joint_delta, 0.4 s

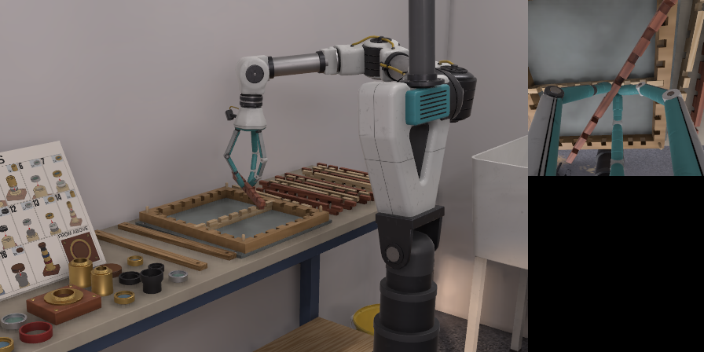R joints 101 37 -99 90 -83 82 -4, 558 -97 97, 0 6 -100, -56 -82 -5, 9, tips 0 -14 199, 6 7 198, -6 7 197. Torso joints 312. Base. Camera -865 1458 689, 64 -72 -26, -75 -66 0

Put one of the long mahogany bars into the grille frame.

R471433513454493507198491t500509497i496495498m503495498 B500500500
